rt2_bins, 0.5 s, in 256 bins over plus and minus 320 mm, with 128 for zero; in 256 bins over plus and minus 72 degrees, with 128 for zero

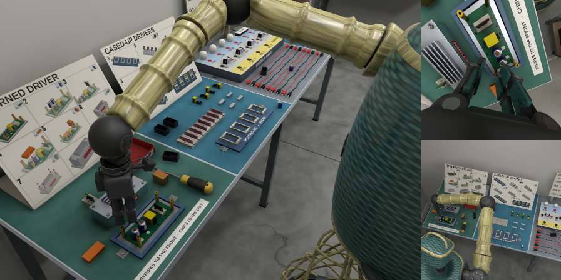R 618 289 83, 0 1 -100, -68 73 0, 32. Base. Camera 197 647 726, 37 -69 -62, -87 -49 3

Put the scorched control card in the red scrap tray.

0 117 99 126 128 128 62 182 128 128 128
